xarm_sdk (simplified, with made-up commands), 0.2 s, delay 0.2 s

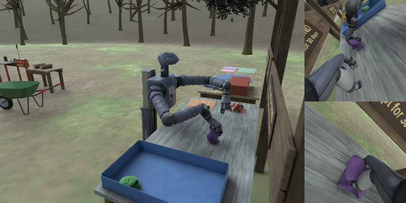R 546 -181 866, 2 0 -100, 100 -4 2, 26, tips 15 27 124, 24 68 125, 7 68 125, -10 41 65, -21 40 59. L 546 80 951, 0 -2 -100, -14 99 -2, 44, tips 15 -17 124, 24 -76 125, 7 -77 125, -10 -40 66, -21 -40 59. Base. Camera 761 -1570 1616, -44 83 -34, 89 46 -2
right.set_servo_cartesian([546.1, -181.5, 866.2, 179.0, 0.2, 88.0])
right.set_gripper_position(230)
right.move_thumb(15.2, 26.8, 124.1)
right.move_index(23.9, 67.7, 125.4)
right.move_middle(6.5, 67.9, 125.5)
right.move_ring(-9.6, 40.7, 64.6)
right.move_little(-20.9, 39.5, 58.9)
left.set_servo_cartesian([546.3, 79.9, 951.1, -179.0, 0.0, -171.9])
left.set_gripper_position(390)
left.move_thumb(15.2, -17.3, 124.1)
left.move_index(23.7, -76.0, 125.4)
left.move_middle(6.8, -76.6, 125.0)
left.move_ring(-9.7, -40.2, 65.9)
left.move_little(-21.0, -39.6, 59.1)
base.move(0.0, 0.0, 0.0)

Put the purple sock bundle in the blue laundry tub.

right.set_servo_cartesian([545.9, -193.0, 883.4, 179.0, 0.2, 87.7])
right.set_gripper_position(221)
right.move_thumb(14.7, 27.1, 124.0)
right.move_index(23.8, 68.0, 125.3)
right.move_middle(6.4, 66.7, 125.2)
right.move_ring(-9.6, 40.8, 64.8)
right.move_little(-20.6, 39.5, 59.0)
left.set_servo_cartesian([546.3, 80.0, 951.0, -179.0, 0.0, -171.9])
left.move_thumb(15.2, -16.8, 124.7)
left.move_index(23.6, -76.1, 125.4)
left.move_middle(6.8, -76.7, 125.0)
left.move_ring(-9.8, -40.2, 65.8)
left.move_little(-20.8, -39.5, 58.7)
